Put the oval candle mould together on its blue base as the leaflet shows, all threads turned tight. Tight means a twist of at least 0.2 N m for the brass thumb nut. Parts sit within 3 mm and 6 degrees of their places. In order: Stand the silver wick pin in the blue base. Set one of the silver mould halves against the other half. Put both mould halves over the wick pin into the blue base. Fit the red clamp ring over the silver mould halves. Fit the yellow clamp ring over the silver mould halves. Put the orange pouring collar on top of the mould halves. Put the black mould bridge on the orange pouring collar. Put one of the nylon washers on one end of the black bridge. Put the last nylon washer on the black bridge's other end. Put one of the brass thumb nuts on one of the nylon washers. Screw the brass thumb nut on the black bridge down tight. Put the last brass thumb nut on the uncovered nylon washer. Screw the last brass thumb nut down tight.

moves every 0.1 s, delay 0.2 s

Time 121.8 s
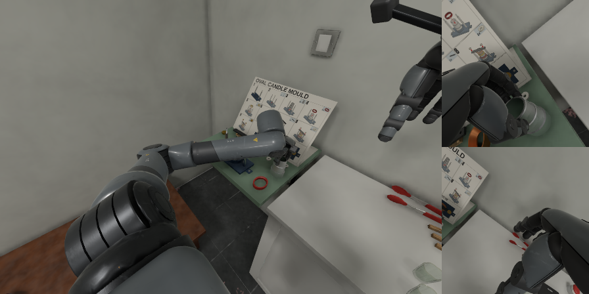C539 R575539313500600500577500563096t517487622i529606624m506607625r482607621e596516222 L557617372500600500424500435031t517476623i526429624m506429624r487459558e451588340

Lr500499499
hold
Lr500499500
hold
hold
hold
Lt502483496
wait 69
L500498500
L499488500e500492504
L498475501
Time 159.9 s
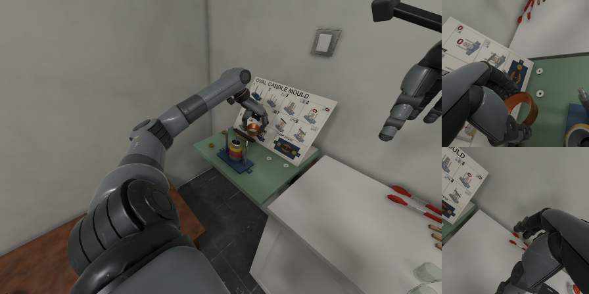C539 R575539313500600500577500563096t517487622i529606624m506607625r482607621e596515222 L531596402500600500400500499043t517484624i526425625m506425625r486457556e443569343

L471498483499468500500e456482476
L473507484499471500500e465494477
L479519487499476500500e474508480
L486525492499484500500
L494525498
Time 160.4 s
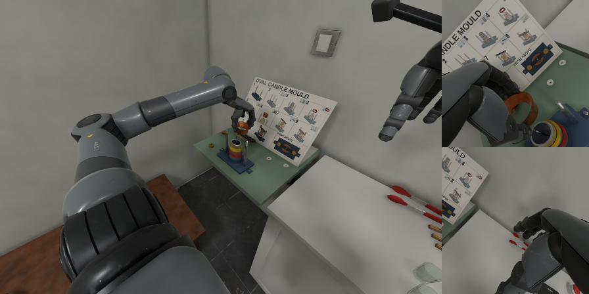C539 R575539313500600500577500563096t517487622i529606624m506607625r482607621e596516222 L517595394500600500417500444043t517484624i526425625m506425625r486457556e421564332

L499519500
L499509500500500501500
hold
hold
hold
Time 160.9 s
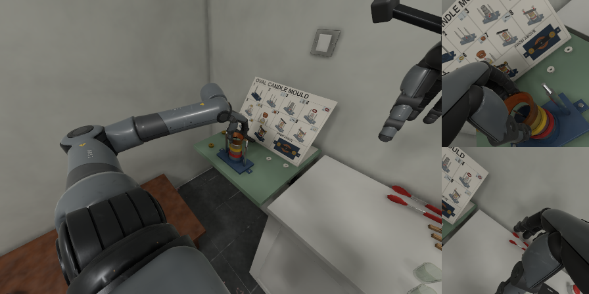C539 R575539313500600500577500563096t517487622i529606624m506607625r482607621e596516222 L514605393500600499423499436043t517484624i526425625m506425625r486457556e419567330

L499499501500497499500
L499500501499495498500
L499503500
L500505500
L500508500
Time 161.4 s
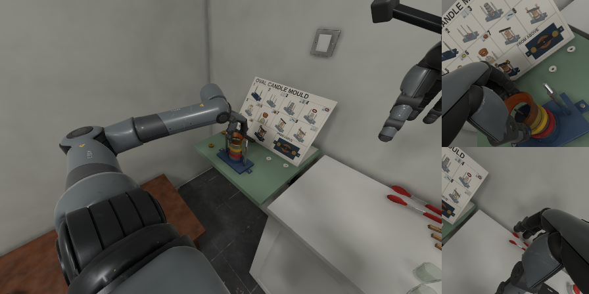C539 R575539313500600500577500563096t517487622i529606624m506607625r482607621e596516222 L514605393501600498426500433043t517484624i526425625m506425625r486457556e419568329

L500508500
hold
L500501499
hold
hold
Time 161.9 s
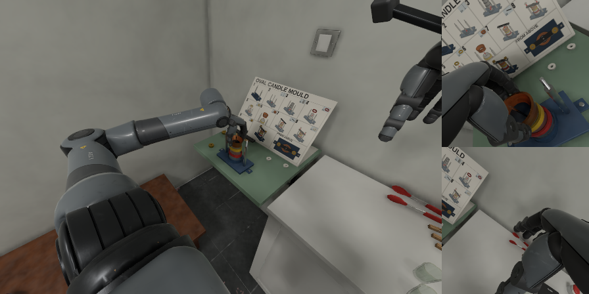C539 R575539313500600500577500563096t517487622i529606624m506607625r482607621e596516222 L514608393501600498426500433043t517484624i526425625m506425625r486457556e419569329

Lt501488498i500506499m500506499
Lt500496500i500502500m500502500
Lt500501500i500499500m500499500
Lt500501500i500499500m500499500
Lt500501500i500498500m500498500
Lt500502500i500498500m500498500
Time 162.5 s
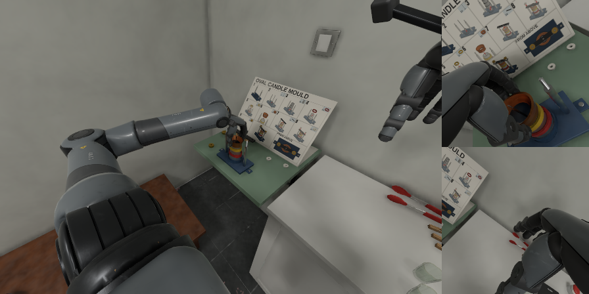C539 R575539313500600500577500563096t517487622i529606624m506607625r482607621e596516222 L514608393501600498426500433046t517486624i526423625m506423625r486457556e419569329

Lt500505500i501494500m500494500r500501502
Lt500506500i501493500m500493500r500501505
Lt500503500r500501505
Lr500501505
Lr500501505
Lr500501505
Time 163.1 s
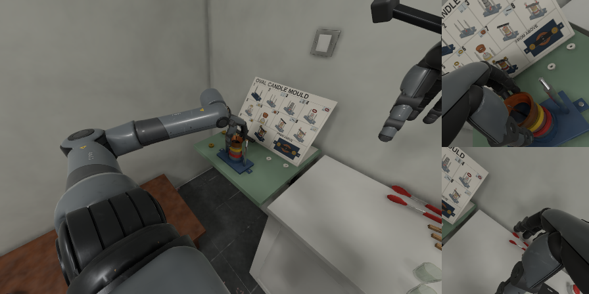C539 R575539313500600500577500563096t517487622i529606624m506607625r482607621e596516222 L514608393501600498426500433059t516491624i527416625m506416625r487458562e419569329

hold
hold
L500487500t500498500i500502500m500503500
L501476503t500492500i499507500m500509500
L507478519t500489500i499511500m500512500
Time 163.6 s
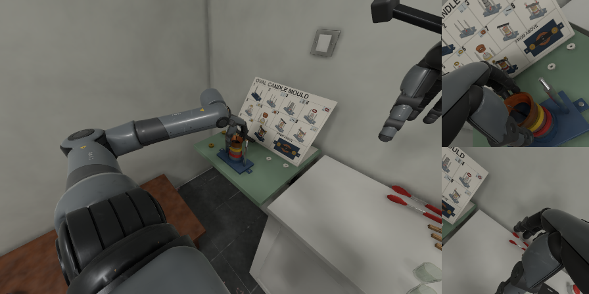C539 R575539313500600500577500563096t517487622i529606624m506607625r482607621e596516222 L514608393501600498426500433059t517491624i527416625m506416625r487459566e419569329

L513486536500501500500t500489500i499511500m500512500
L516492547t500491500i499506500m500506500
L516498551501501500500t500497500i500505500m500504500
L515500552t500497500
L516503550501501500500t500498499i500504499m500503499
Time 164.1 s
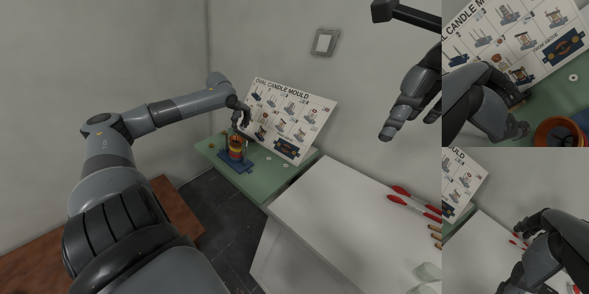C539 R575539313500600500577500563096t517487622i529606624m506607625r482607621e596515222 L520599412501600498425500434032t517478624i526428625m506430625r487459566e433563339

L516515545t500498500i500501500m500500499
L515530538502501501500
L512542527m500499500
L508547517
L503542509
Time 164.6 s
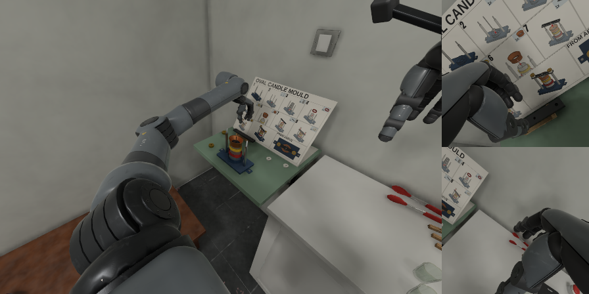C539 R575539313500600500577500563096t517487622i529606624m506607625r482607621e596515222 L527608433500600499424499435029t517476624i526431625m506431624r487459566e454570347

L500532503
L500517500
L500506499
hold
hold
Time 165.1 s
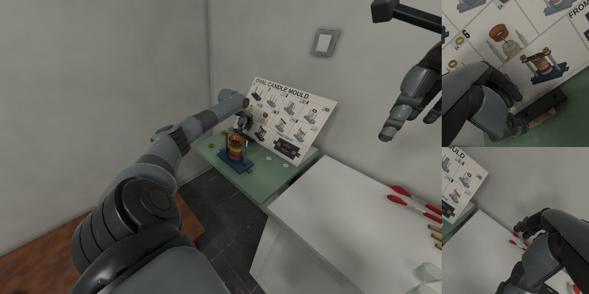C539 R575539313500600500577500563096t517487622i529606624m506607625r482607621e596516222 L528624437500600500424500435029t517476624i526431625m506431624r487459566e462577346

L500507499500501500500
L500515499
L500517499
L500514500
L500509499
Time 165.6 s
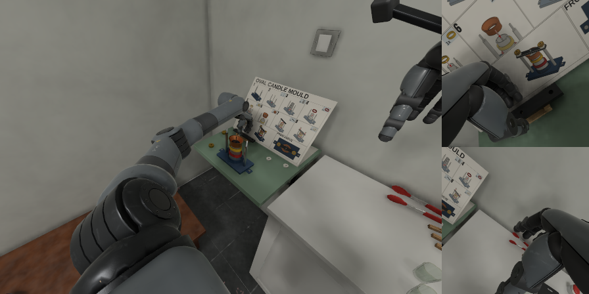C539 R575539313500600500577500563096t517487622i529606624m506607625r482607621e596516222 L528629436500600500423500436028t517476624i526431625m506431624r487459566e463579346

hold
L501501500m500498501
hold
L501500500
hold
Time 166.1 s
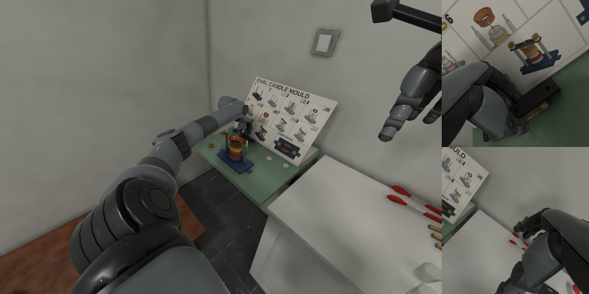C539 R575539313500600500577500563096t517487622i529606624m506607625r482607621e596516222 L528632436500600500423500436028t517476624i526431625m506431624r487459566e463580346

hold
hold
L498499500
L496499499t500496500i500505500m500503500
Lt500494500i499507500m500506500
Lt500494500i499507500
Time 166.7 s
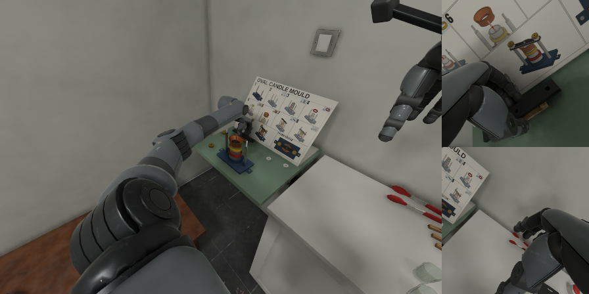C539 R575539313500600500577500563096t517487622i529606624m506607625r482607621e596516222 L528631436500600500423500436029t517476624i526431625m506430625r487459566e463579346

Lt500494500i499507500m500506500
R500500500 Lt500500499i500502499m500503499
Lt501491497i500506498m500504498r500500499
Lt502483495i499508497m500506497r500500497
Lt503477493i499511497m500508497
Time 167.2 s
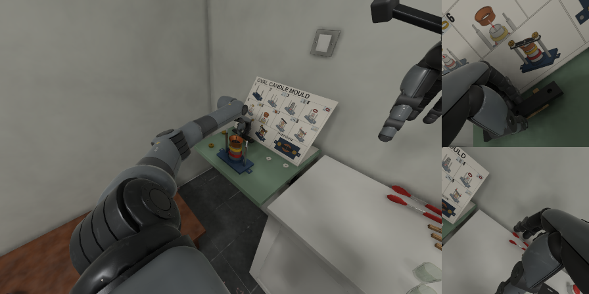C539 R575539313500600500577500563096t517487622i529606624m506607625r482607621e596515222 L527631436500600500423500436019t516473624i525437625m506437625r487459566e462579346

Lr500500497
Li499512496m500508496r500500497
Lt502480494m500509496
Lr500500497
hold
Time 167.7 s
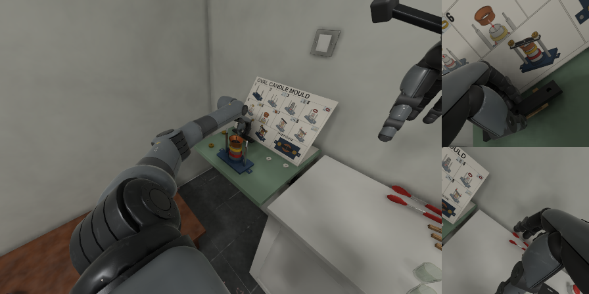C539 R575539313500600500577500563096t517487622i529606624m506607625r482607621e596515222 L527631436500600500423500436017t516470624i525438625m506437624r487459562e462580345

L500498499i499511496r500500497
L500489499
L499478498
L497466492m500508497r500499498
L495459485e475484501
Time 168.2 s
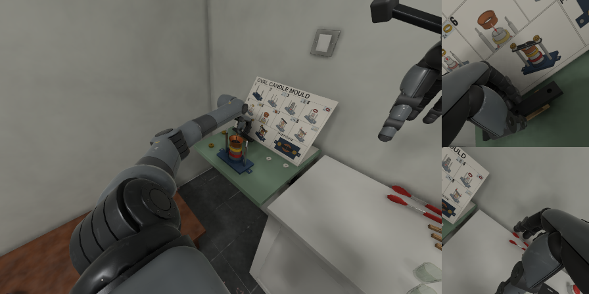C539 R575539313500600500577500563096t517487622i529606624m506607625r482607621e596515222 L527627436500600500423500436017t516470624i525438625m506437624r487459558e460578346

L494455482
L494455481t504479493r500498499
L494455480
L493458478
L490467470
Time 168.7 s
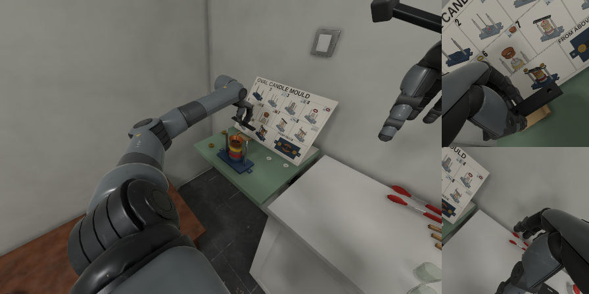C539 R575539313500600500577500563096t517487622i529606624m506607625r482607621e596515222 L524603427500600501423500436017t516470624i525438625m506437624r486457556e447569345

L487478461
L486490455499500500500
L487498452e464485480
L488501452e470506480
L488502457e476517482
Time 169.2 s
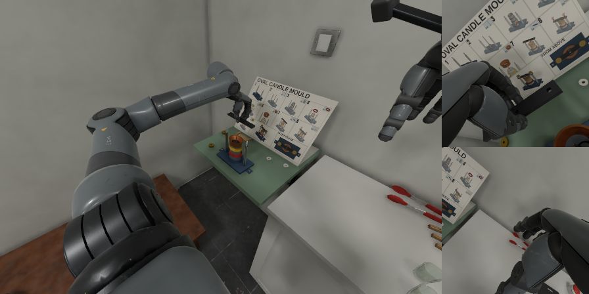C539 R575539313500600500577500563096t517487622i529606624m506607625r482607621e596515222 L519592408500600501424501436017t517470624i525437625m506437624r486457556e432560339

L490506472
L494510485
L497507494
hold
hold
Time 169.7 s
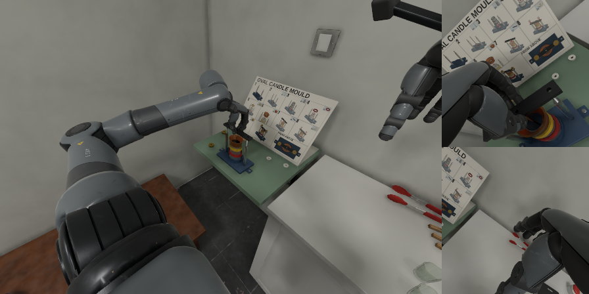C539 R575538313500600500577500563096t517487622i529606624m506607625r482607621e596515222 L514595392500600500424500436017t517470624i525437625m506437624r486457556e420565331

hold
L500500502
L500500503
L500503502
L500506501
L500507500
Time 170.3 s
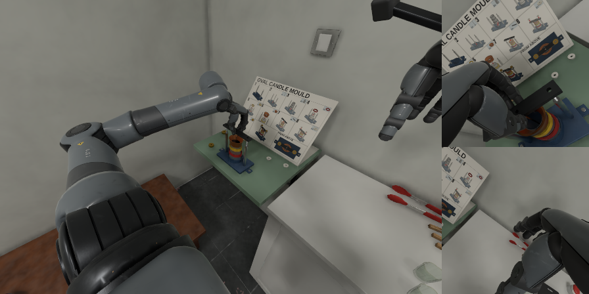C539 R575538313500600500577500563096t517487622i529606624m506607625r482607621e596515222 L514595393500600500424500436017t517470624i525437625m506437624r486457556e420565330

L500507500
hold
L500501500t502480493
hold
hold
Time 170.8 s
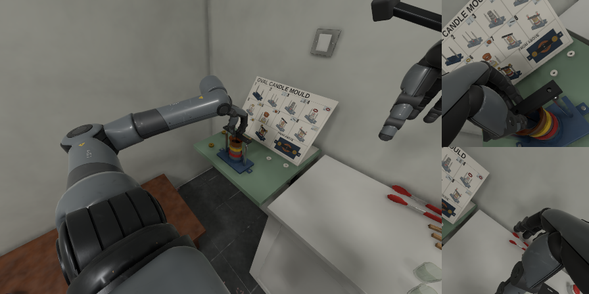C539 R575538313500600500577500563096t517487622i529606624m506607625r482607621e596515222 L514599393500600500424500436017t517470624i525437625m506437624r486457556e420566330

L500504500
L500508500500499500500
L499509500
L500509500
hold
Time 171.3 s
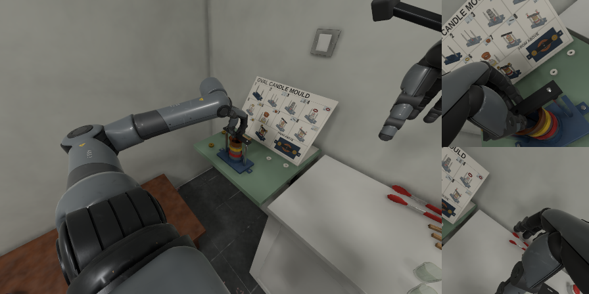C539 R575538313500600500577500563096t517487622i529606624m506607625r482607621e596515222 L514601393500600500424500435017t516470623i525437625m506437624r486457556e420567330

L500501500
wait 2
Lt501490497i500506498m500504498
Lt500499500i500501500m500501500
Lt500501500i500499500m500499500
Lt500501500i500498500m500498500
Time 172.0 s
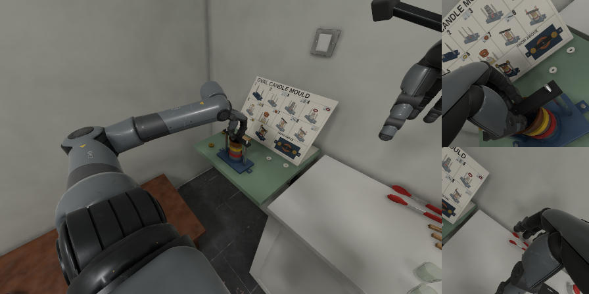C539 R575538313500600500577500563096t517487622i529606624m506607625r482607621e596515222 L514603393500600500424500435017t516471623i525437625m506436624r486457556e420568330

Lt500501500i500498500m500498500
Lt500502500i500497500m500497500
Lt501504500i500495500m500496500r500502504
Lt501503500m500497500r500501505
Lr500501505
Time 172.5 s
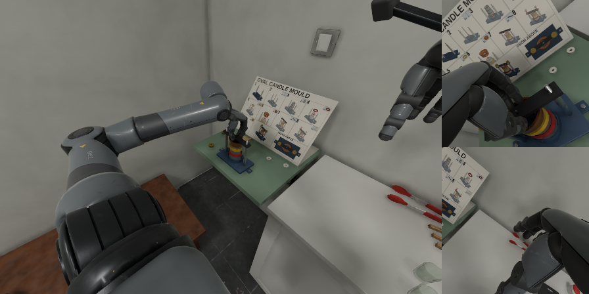C539 R575538313500600500577500563096t517487622i529606624m506607625r482607621e596515222 L514603393500600500424500435023t516473624i525434625m506433625r486457556e420568330

Lr500501506
L500496499
L500488499r500501504
L500483500
L500483500i500501500r500500502
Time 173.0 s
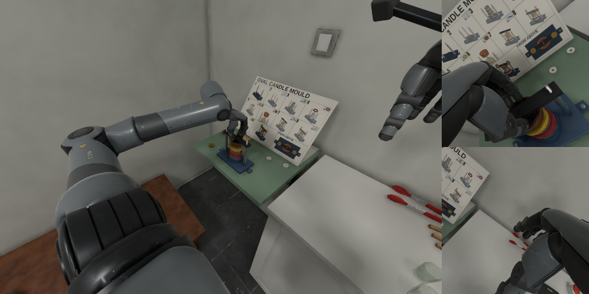C539 R575538313500600500577500563096t517487622i529606623m506607625r482607621e596515222 L514601393500600500424500435029t517476624i526430625m506431625r487459565e420567330

L500488500r500500501
L500494500
hold
hold
hold
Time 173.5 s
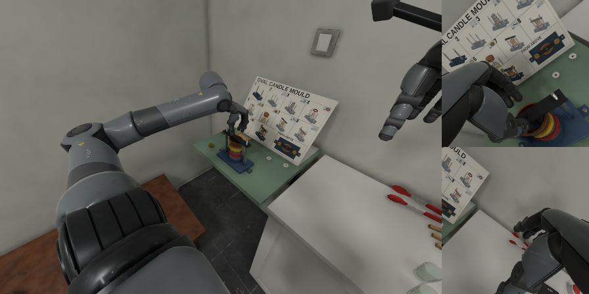C539 R575538313500600500577500563096t517487622i529606624m506607625r482607621e596515222 L514595393500600500424500435028t517476624i525431625m506431625r487459567e420566331

Lt500501500i500498500m500501499
Lt500508502i501489502m500509494
Lt500522502i502477502m500521478
Lt500530499i503469499m500523463
Lt500528496i502476497m500513462
Li501486496
Lm500502490
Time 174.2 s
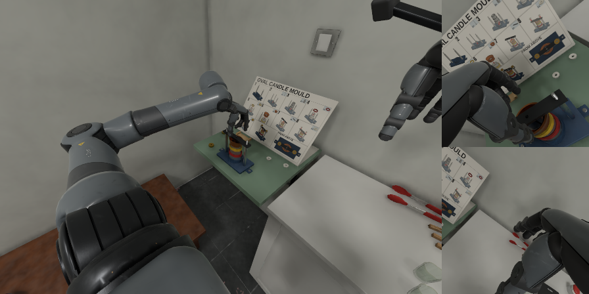C539 R575538313500600500577500563096t517487622i529606624m506607625r482607621e596515222 L514595393500600500424500435054t517500625i528403626m506454595r487459567e420566331

Lm500501494
Lm500501496
hold
Lt500496502i500499500
L508500500500497500500t500486502i499504500
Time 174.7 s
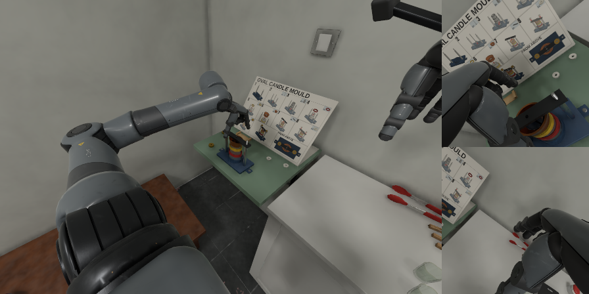C539 R575538313500600500577500563096t517487622i529606624m506607625r482607621e596515222 L514595393500600500424500435069t516512622i529399625m506456575r487459567e420566331

L519500501500493500500t500483499i499510500
L529500502500489501500t500486496i499511499
L536500502500485500500t500489490i499510495
L539501503500483499500t500488486i499511488e534508521
L543505503500482499500t500489489i499511485e546532523
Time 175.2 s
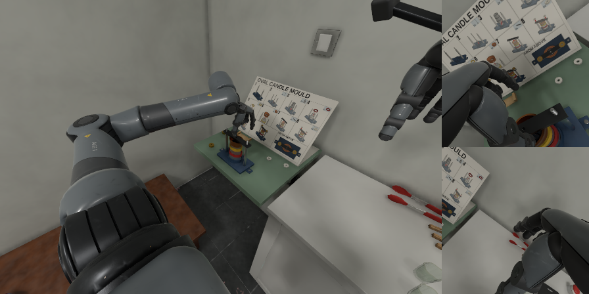C539 R575538313500600500577500563096t517487622i529606624m506607625r482607621e596515222 L523595394499600499433499426045t517494621i528410625m506456575r487459567e428558337

L543514502500481500500t500490493i499510489
L535528502501483500500t500493498i499510495
L527539501501485500500t501498499i500502498m500500499
L520544500500486500500i500501500m500500499
L517545500500487499500i500502500
